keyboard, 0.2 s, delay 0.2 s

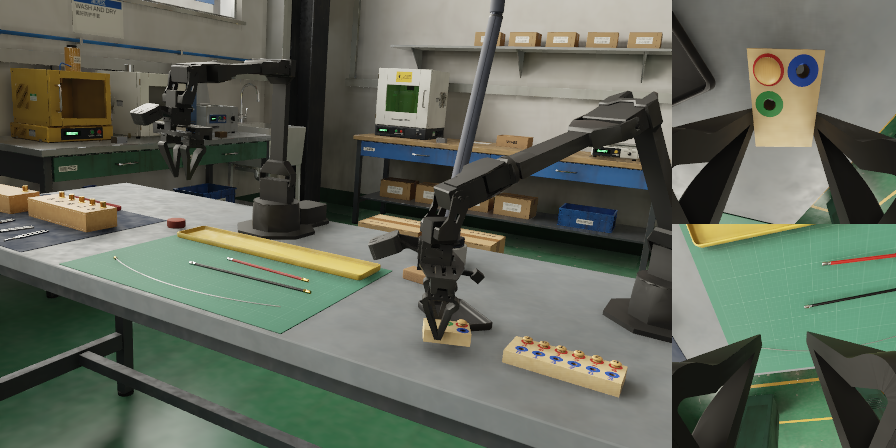R -318 189 1205, -3 100 -2, 81 1 -59, 38. L 174 344 822, -1 100 0, -17 0 -99, 44. Camera 1201, 1 23 97, 100 -6 0

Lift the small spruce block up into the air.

R> d24 f3 s33 k4 e5 l3 L> a3 r12 w3 i1 q8 j2 x10
